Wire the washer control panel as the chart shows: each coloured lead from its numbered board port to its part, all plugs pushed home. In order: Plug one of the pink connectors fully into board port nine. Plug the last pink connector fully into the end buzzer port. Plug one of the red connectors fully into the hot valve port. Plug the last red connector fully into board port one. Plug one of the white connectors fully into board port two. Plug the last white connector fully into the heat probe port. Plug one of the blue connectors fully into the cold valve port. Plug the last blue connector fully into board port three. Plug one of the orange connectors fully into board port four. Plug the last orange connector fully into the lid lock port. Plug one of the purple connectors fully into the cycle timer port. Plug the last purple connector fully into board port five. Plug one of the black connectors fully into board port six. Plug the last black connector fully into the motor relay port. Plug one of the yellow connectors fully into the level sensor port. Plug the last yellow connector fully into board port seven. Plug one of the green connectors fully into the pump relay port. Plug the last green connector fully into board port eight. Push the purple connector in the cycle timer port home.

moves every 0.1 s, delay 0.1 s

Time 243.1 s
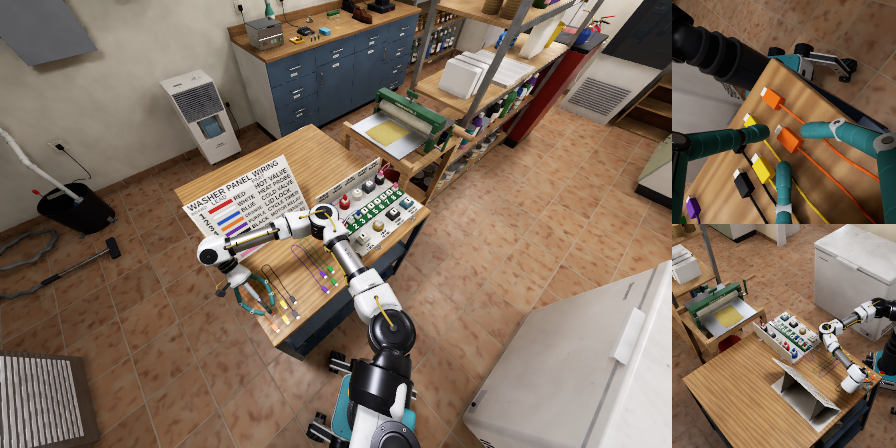C556 R440718299552571452448571548035t500478699i521512700m479512700e492659355 E429556

R503510497t500504500i496497500m505497500
R502507498t500505500i495497500m505497500
R501505498t500505500i495498500m505497500
R501503498t500505500i495499500m505498500
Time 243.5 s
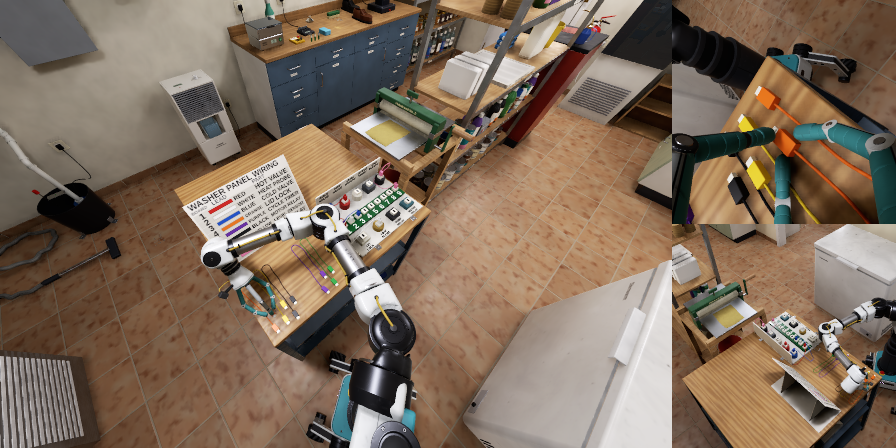C556 R441721299552571452448571548020t500485700i516507699m485507699e493659355 E429556

Rt500505500i495500500m505499500
Rt500505500i499502500m501502500
Rt500505500i499503500
Rt500505500
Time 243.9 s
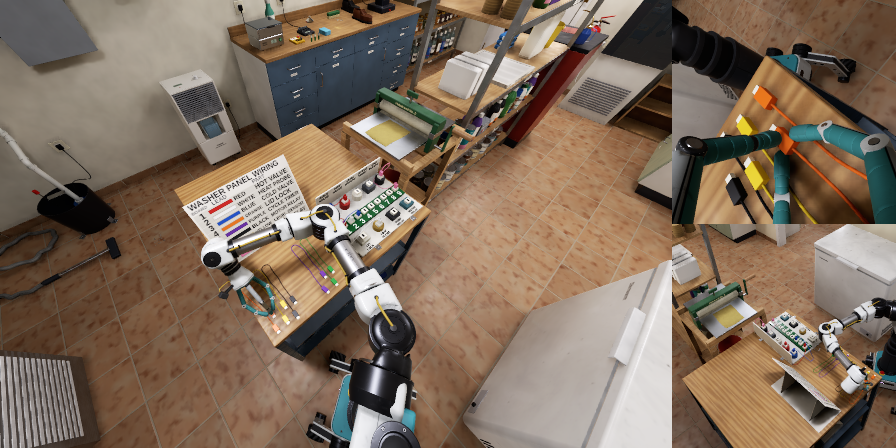C556 R441721299551571452448571548012t500491700i514505699m487505699e493659355 E429556

Rt500502499i496501499m504500499
Rt500508497i489497497m512495497
Rt500507497m511496497
Rt500508497i488496497m512495496
Rt500509496i487496496m513495495
Ri486495496m514494495
Rt500510496i484494495m515493494
Rt500510496i483494494m517493493
Rt500511496i482493493m518492493
Rt500512495i481492492m519491492
hold
R501494499
R501482499
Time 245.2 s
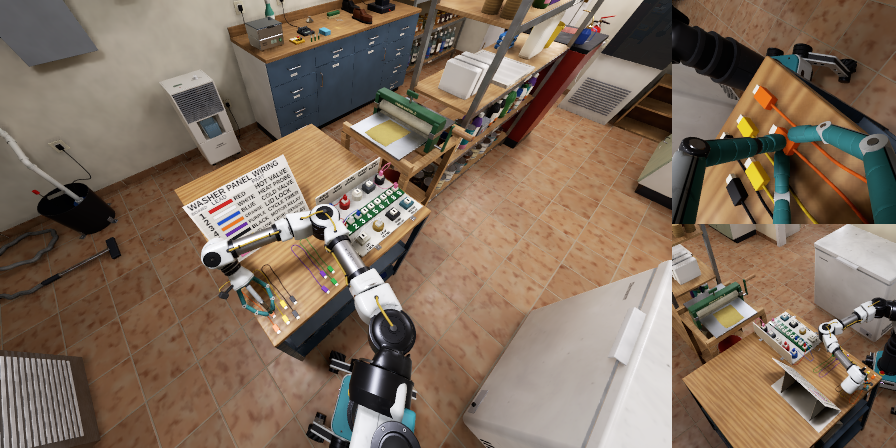C556 R441721299552571452448571548007t500496697i513504699m489504699e493660355 E429556

R501467502499500501500
R502454507498500503500
R503449522494500509500
R506451543488500517500
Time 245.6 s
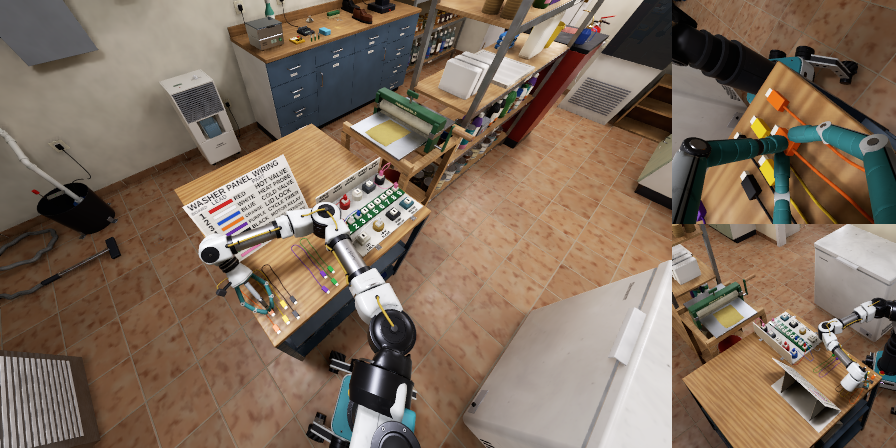C556 R441713299551571451448571548005t500498697i513504699m489504699e494657356 E429556

R508454563485501526500e555490520
R510458576484501532500e565492520
R510459581487500535500
R510461581491500537500
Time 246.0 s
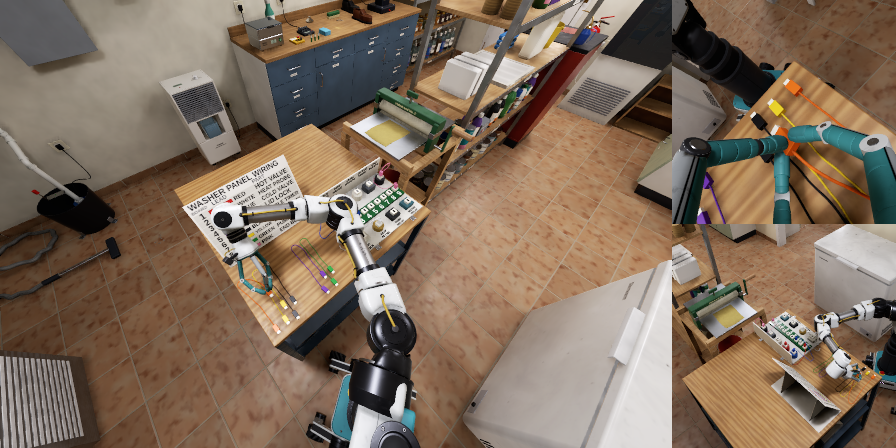C556 R441699315534573441432563539005t500498697i513504699m489504699e509653362 E429556

R511461580495499538500
R514462579500498538500
R522465578504496537500
R532470575508493536500
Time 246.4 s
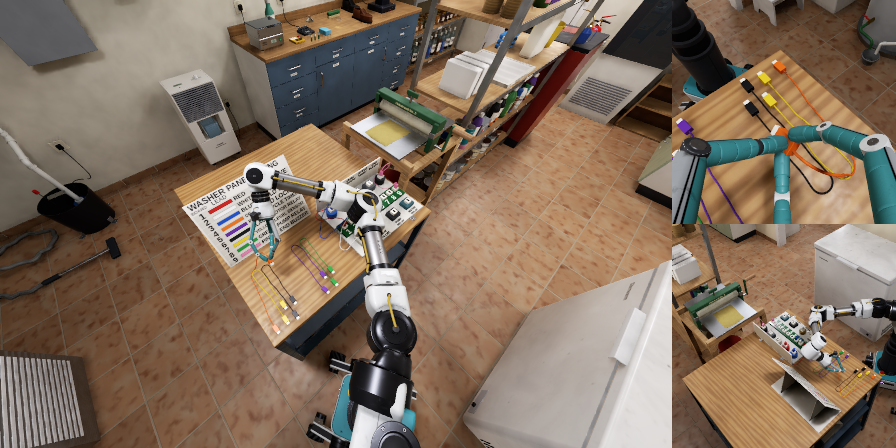C556 R442687341503575434412533534005t500498697i512504699m489504699e527652365 E429556

R545477569511490534500
R558485562513487532500
R569493553514485528500
R576500546515483524500
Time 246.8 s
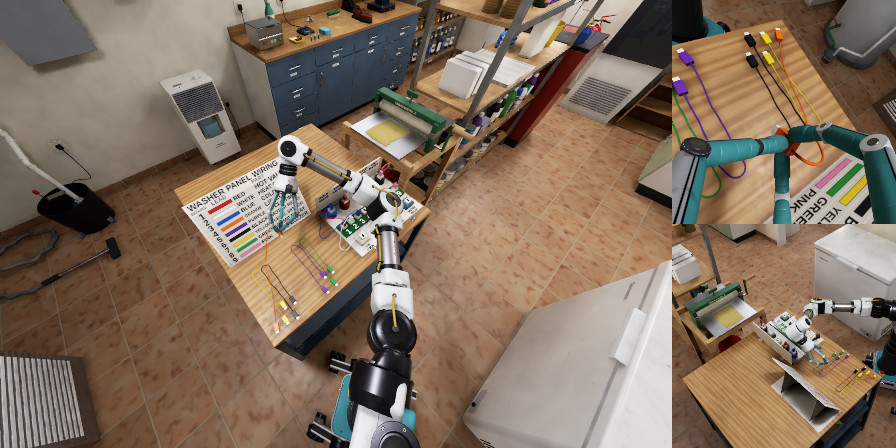C556 R452680364479577440404495527005t500498697i512504699m489504699e545651365 E429556

R579503540515482522500
R580505537515481520500
R581505536515481519500e551502482
R581506536516480518500
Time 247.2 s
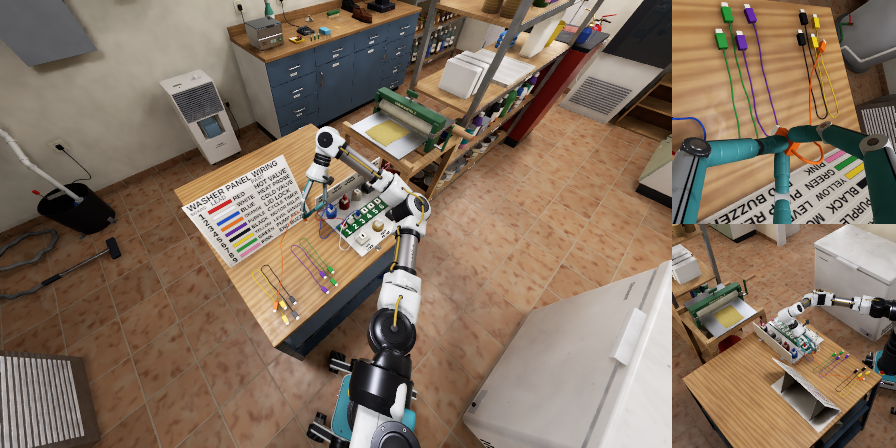C556 R475680379469579448406467506005t500498697i512504699m489504699e565651360 E429556

R581506536516480517500
R581507536516480516500
R581507536517480515500e530493483
R581506536517480515500e525482485
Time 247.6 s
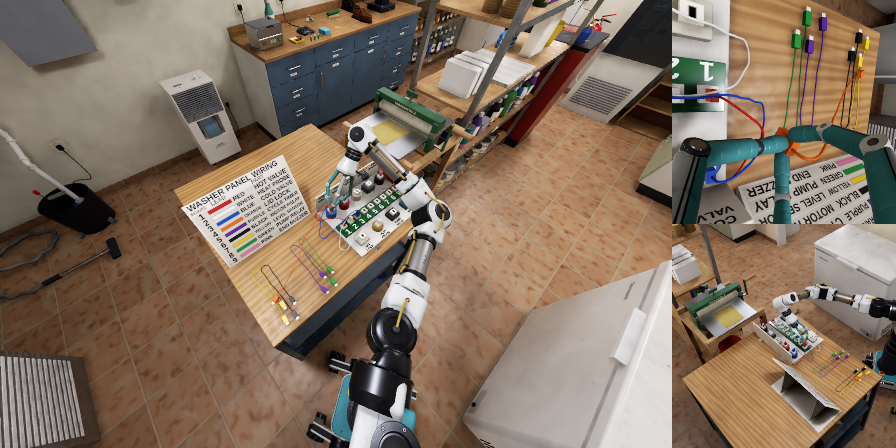C556 R500683392463581454416450480005t500498697i513504699m489504699e579652354 E429556

R578509535517481513500e520474486
R570516532516483512500e514473489
R556526527513487508500e506483495
R539535521509491505500e500493498
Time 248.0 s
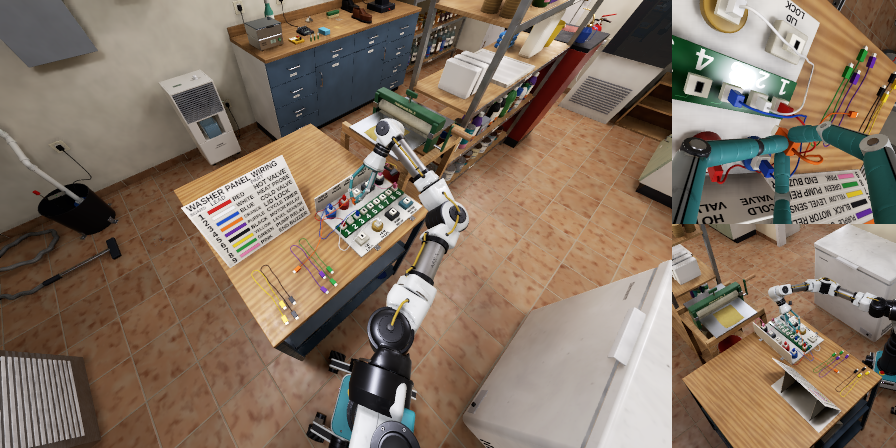C556 R521686403459582459429443457005t500498697i513504699m489504699e588646349 E429556

R524539514
R513538510
R507530506
R504517502501500500500
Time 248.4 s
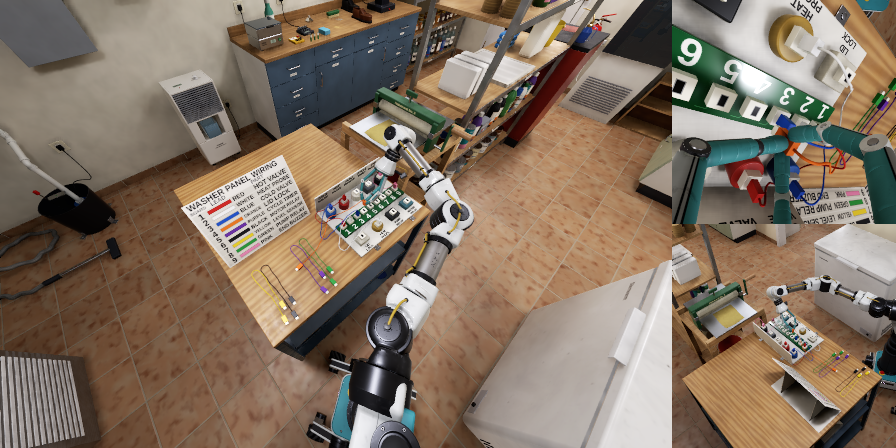C556 R534699411458583462438444445005t500498696i513504699m489504699e589644347 E429556

hold
R501501498
hold
hold
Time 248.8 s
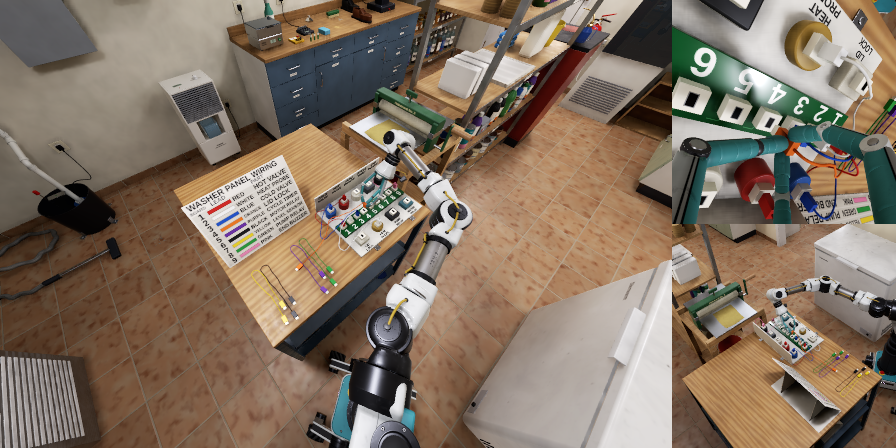C556 R535703412458583463438444445005t500498696i513504699m489504699e588645348 E429556

hold
hold
hold
R499498498
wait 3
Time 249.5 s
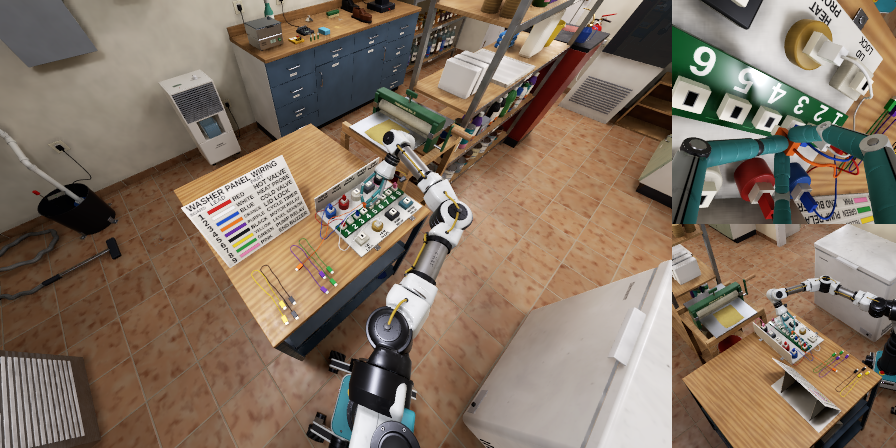C556 R534703412458583463438444445005t500498696i513504699m489504699e588644348 E429556

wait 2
R503503500499500502500
R505508501497501504500
R505510501497501505500
R503509500497501504500
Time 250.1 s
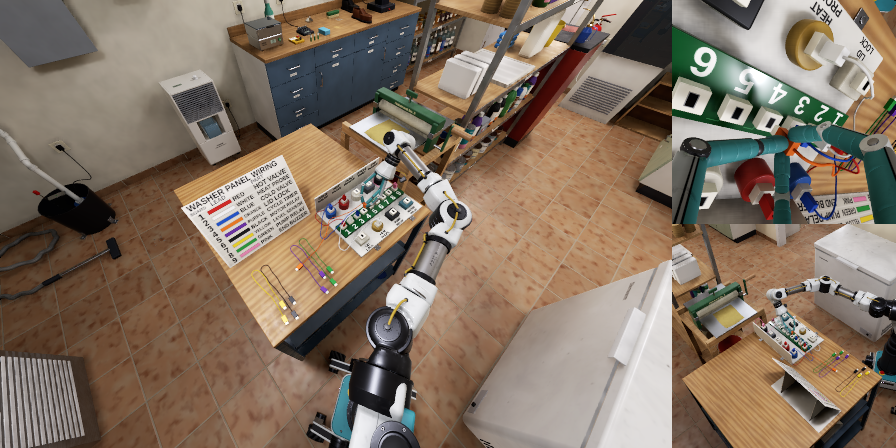C556 R535704412457582462439443446005t500498696i513504699m489504699e588645348 E429556

R501505498
R500503497499500501500
R500502497499500501500
R500502498499500502500
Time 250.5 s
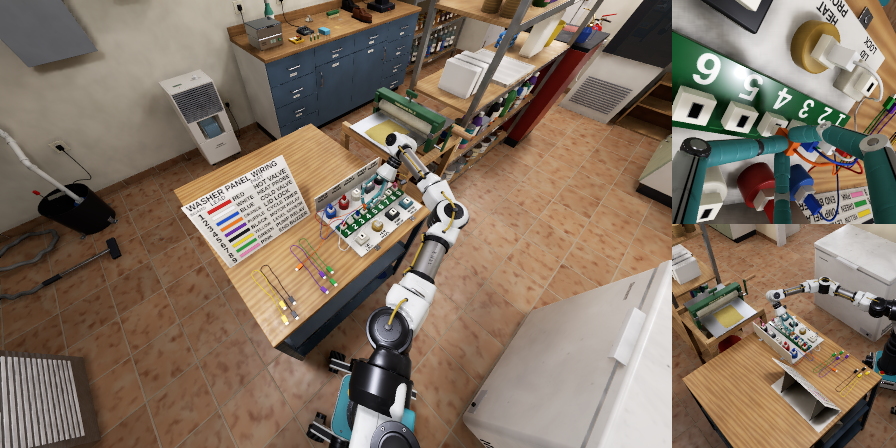C556 R535707412454579460440439448005t500498696i513504699m489504699e587646349 E429556

hold
hold
R500500498
hold
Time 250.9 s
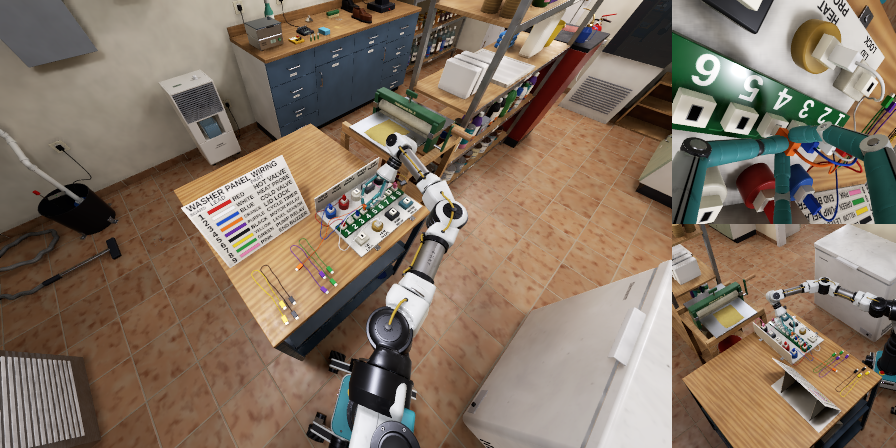C556 R535708412452578460441438449005t500498696i512504699m489504699e586647349 E429556

R500500498
hold
Rt500489504i488494496m512494496
hold
Rt500489504i488495496
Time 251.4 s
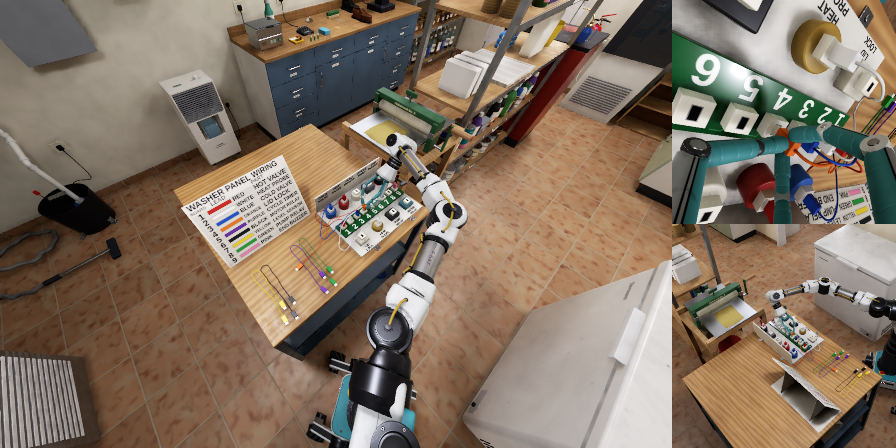C556 R535708412452578460441437449006t500497697i512504699m489504699e586647349 E429556

Rt500492502m512496496
Rt500499500i488497496
Rt500502500i489497497
hold
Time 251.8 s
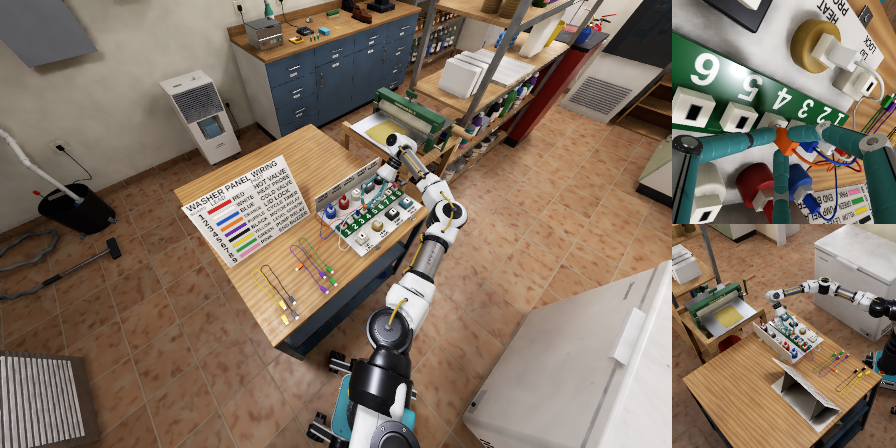C556 R535707412452578459441437449014t500484701i513503699m489503699e586647350 E429556

hold
hold
hold
R499501497t500501499
hold
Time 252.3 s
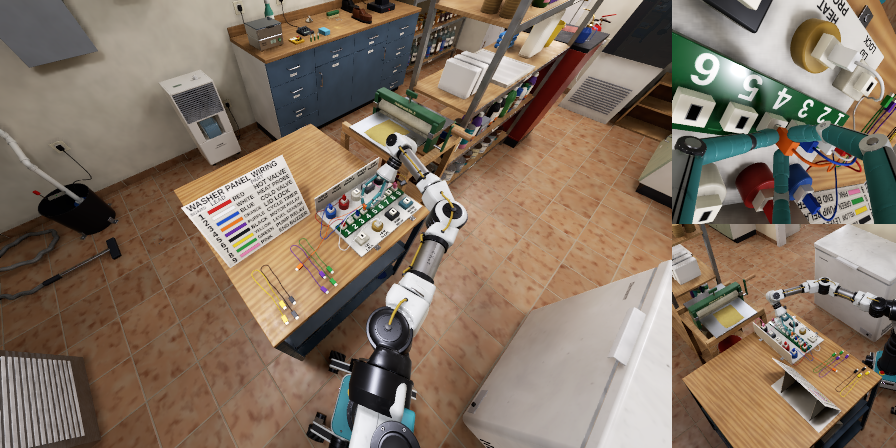C556 R535707412452578459442437448012t500488701i513503699m489503699e586647350 E429556

R499501496
R499501497
hold
hold
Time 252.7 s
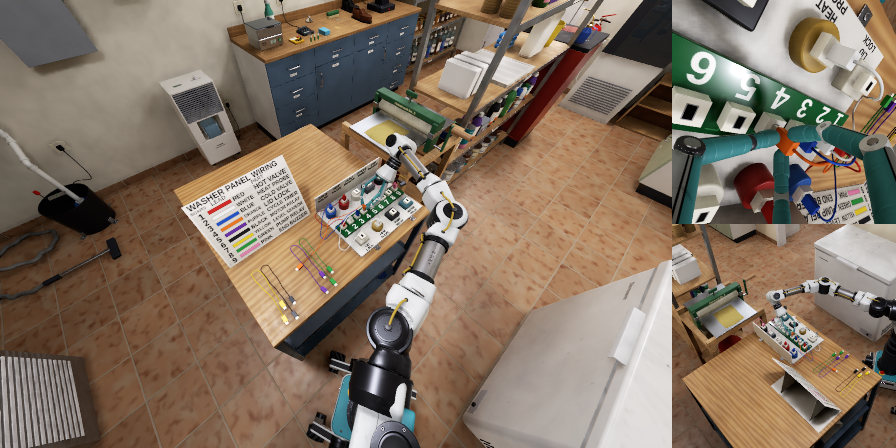C556 R534708412452578459442437448012t500489700i513504699m489503699e587647349 E429556

hold
Ri485495495m514495495
Ri475490489m525490489
hold
